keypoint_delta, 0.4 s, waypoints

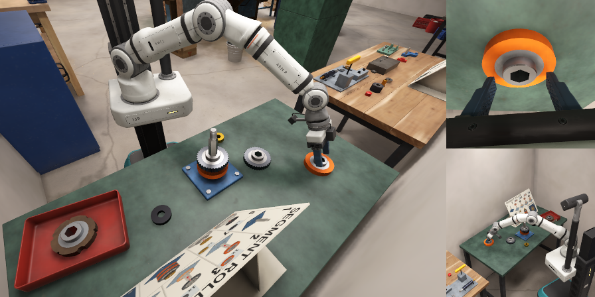R 375 523 489, 37 89 -27, 59 -1 81, 66. Camera 569, 4 71 70, 100 -5 0

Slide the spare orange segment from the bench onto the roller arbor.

R499510500
